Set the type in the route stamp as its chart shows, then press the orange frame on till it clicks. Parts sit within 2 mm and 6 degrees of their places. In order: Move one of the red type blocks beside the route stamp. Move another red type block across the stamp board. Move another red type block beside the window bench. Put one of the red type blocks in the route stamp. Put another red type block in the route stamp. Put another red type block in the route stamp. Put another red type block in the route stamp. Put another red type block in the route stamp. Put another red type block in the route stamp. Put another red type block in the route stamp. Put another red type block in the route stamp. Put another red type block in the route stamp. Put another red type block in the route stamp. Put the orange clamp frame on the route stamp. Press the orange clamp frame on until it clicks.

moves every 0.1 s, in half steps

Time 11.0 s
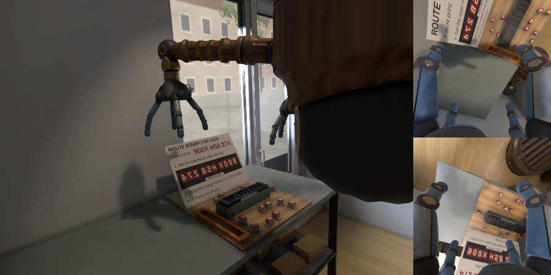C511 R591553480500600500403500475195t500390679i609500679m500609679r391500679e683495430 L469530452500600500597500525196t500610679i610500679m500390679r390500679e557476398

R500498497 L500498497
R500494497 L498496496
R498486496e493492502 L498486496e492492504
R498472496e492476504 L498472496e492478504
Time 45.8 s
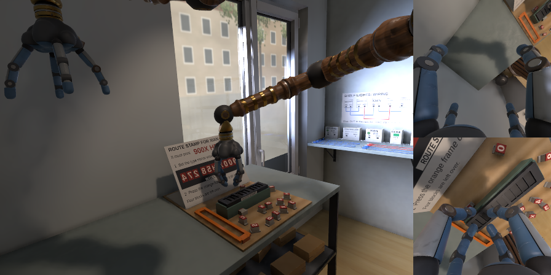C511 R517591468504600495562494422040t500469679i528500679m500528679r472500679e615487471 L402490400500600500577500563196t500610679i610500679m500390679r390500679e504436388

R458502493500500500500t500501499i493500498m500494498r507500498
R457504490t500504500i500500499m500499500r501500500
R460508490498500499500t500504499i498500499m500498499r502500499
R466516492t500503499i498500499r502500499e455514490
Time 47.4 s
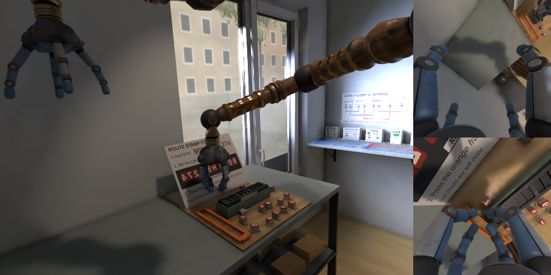C511 R502594461500600499562500422035t500472679i527500679m500527679r473500679e601491469 L402490400500600500577500563196t500610679i610500679m500390679r390500679e504436388

hold
hold
hold
hold
Ri501500500m500501500r499500500
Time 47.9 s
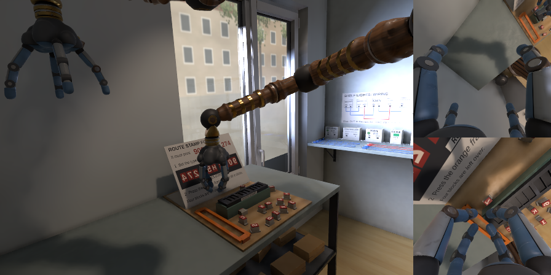C511 R501594461499600500562500422035t500472679i527500679m500527679r473500679e601490469 L402490400500600500577500563196t500610679i610500679m500390679r390500679e504436388

Rt500489504i517500506m500512504r483500506
Rt500468508i556500508m500529507r444500508
Rt500444506i595500491m500562504r405500491
Rt500437498i591500477m500561499r409500477
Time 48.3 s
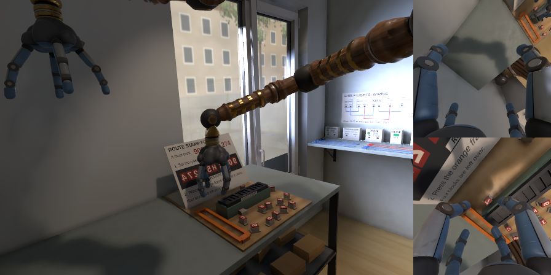C511 R501594461499600500562500422101t500438687i582500687m500559686r418500687e601490469 L402490400500600500577500563196t500610679i610500679m500390679r390500679e504436388

Rt500455493m500543496
Rt500479494i523500486m500523494r477500486
Rt500492496i514500489m500514495r486500489
Ri509500493
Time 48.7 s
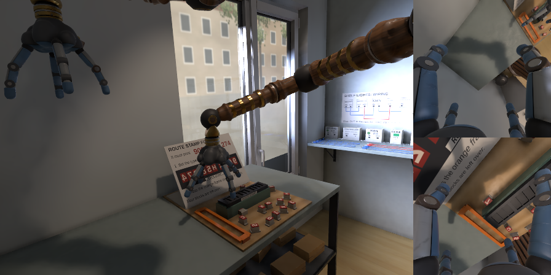C511 R501594461499600500562500422191t500394680i640500662m500605681r360500662e601490469 L402490400500600500577500563196t500610679i610500679m500390679r390500679e504436388

Rr494500495
Rt500499500
R498496496499500502500t500506500m500498500
R484492485490498510500t500512500m500492500
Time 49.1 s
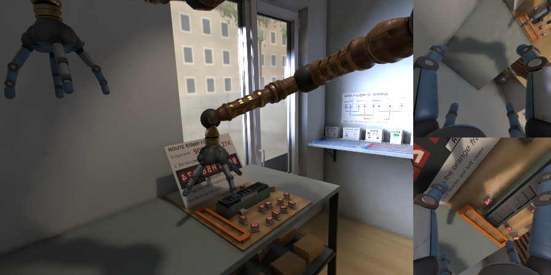C511 R501593461499600500562500422195t500393679i646500658m500609679r354500658e601490469 L402490400500600500577500563196t500610679i610500679m500390679r390500679e504436388

R466486472478498519500t500511500m500488500e512528497
R455482463470500525500t500508500m500489500e519540495
R446480459467500530500t500505500m500489500e520556490
R445480457466498534500t500504500m500489500e520564487
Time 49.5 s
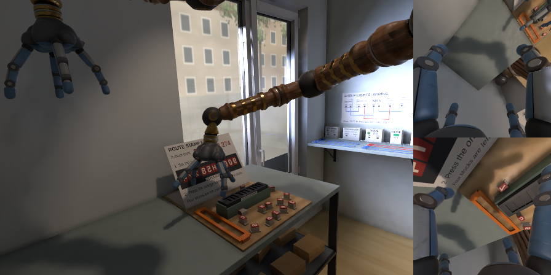C511 R491590454482596480563495423167t500407679i646500658m500594679r354500658e606498468 L402490400500600500577500563196t500610679i610500679m500390679r390500679e504436388

R445480457466498534500t500505500m500489500
R446482459467498533500t500506500m500489500
R451490462470498530500t500507500m500489500
R466506472477498523500t500508500m500489500
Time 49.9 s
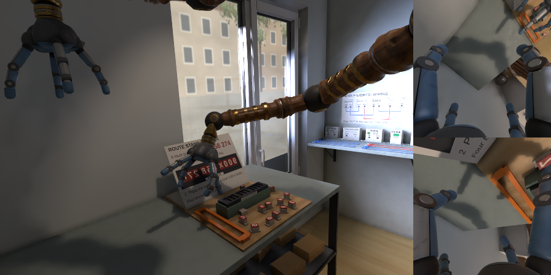C511 R479586445462582458566492426146t500414679i646500658m500580679r354500658e609513463 L402490400500600500577500563196t500610679i610500679m500390679r390500679e504437388

R482522481485498516500t500508500m500489500
R493530490t500508500m500488500
R501532496498502503500t500508500m500488500e493520490
R504532498t500508500m500488500
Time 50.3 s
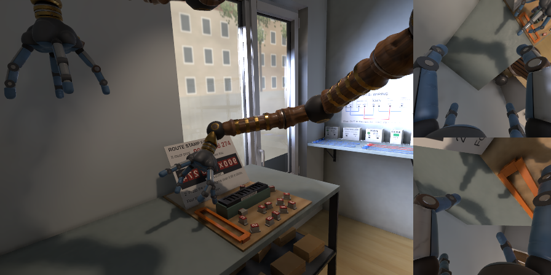C511 R476592442457576452568492427121t500424679i646500658m500566679r354500658e609521460 L402490400500600500577500563196t500610679i610500679m500390679r390500679e504436388

R506530499t500507500m500488500
R502518497t500510500m500487500
Rt500512500m500487500
R500498497t500512500m500487500
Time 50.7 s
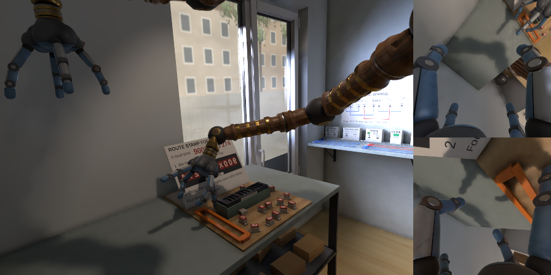C511 R477597442456576452567492426094t500437679i646500658m500550679r354500658e609523459 L402490400500600500577500563196t500610679i610500679m500390679r390500679e504436388

Rt500513499m500487499
Rt500513499m500487499
Rt500513500m500487500
Rt500512500m500489500
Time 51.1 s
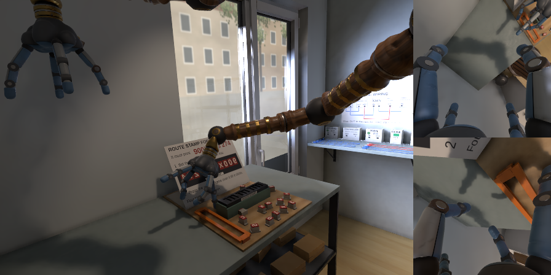C511 R477596442456576452567492426061t500454679i646500658m500535679r354500658e609523459 L402490400500600500577500563196t500610679i610500679m500390679r390500679e504436388

Rt500512500m500495500
Rt500512500m500497500
Rt500506500m500499500
Rt500501499i498500502m500494498r503500503
